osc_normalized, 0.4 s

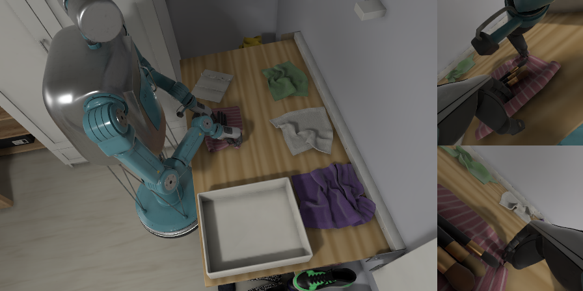R 419 -70 795, 10 1 -100, 99 -12 9, 0, tips 16 42 123, 17 54 124, 3 44 124. L 295 57 804, -17 -9 -98, -98 7 17, 50, tips 15 -14 124, 21 -79 125, 4 -80 125. Base. Camera 328 -798 1915, 1 55 -84, 98 -18 -11

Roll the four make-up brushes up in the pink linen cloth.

[0.000, 0.000, 0.000, 0.000, 0.000, 0.000, 1.00, 0.000, 0.000, 0.000, 0.000, 0.000, 0.000, 0.000, 0.000, 0.000, -0.038, -0.004, 0.033, -0.003, 0.024, 0.001, -0.05, 0.000, 0.000, 0.000, 0.000, 0.000, 0.000, 0.000, 0.000, 0.000, 0.000, 0.000, 0.000]
